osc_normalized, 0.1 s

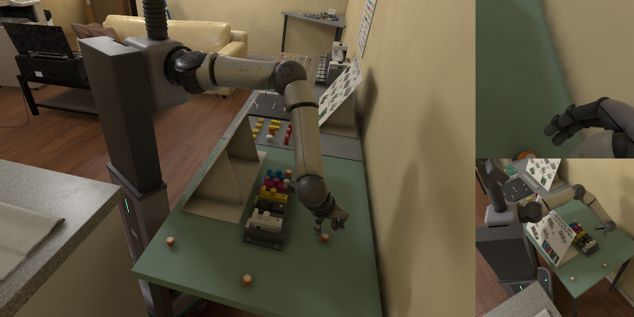R 141 -633 868, 0 1 -100, 94 -33 0, 41, tips 13 12 105, 20 66 106, 6 66 105, -8 34 55. Base. Camera -425 -857 1465, 58 60 -56, 73 -69 2

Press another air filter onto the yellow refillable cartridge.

[0.000, 0.000, 0.000, 0.000, 0.000, 0.000, -0.01, 0.000, 0.000, 0.000, 0.000, 0.000, 0.000, 0.000, 0.000, 0.000, 0.000, 0.000, 0.000, 0.000, 0.000, 0.000]
